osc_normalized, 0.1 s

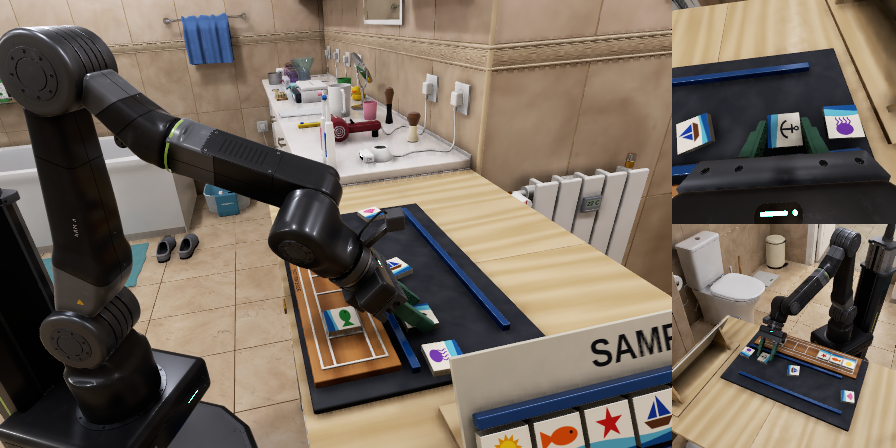R 620 76 29, 62 31 -72, 45 -89 0, 47. Base. Camera 663 -418 430, -28 85 -45, 96 28 -6

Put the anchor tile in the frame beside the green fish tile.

[-0.002, -0.002, -0.005, 0.000, 0.000, 0.000, 0.33, 0.000, 0.000, 0.000]
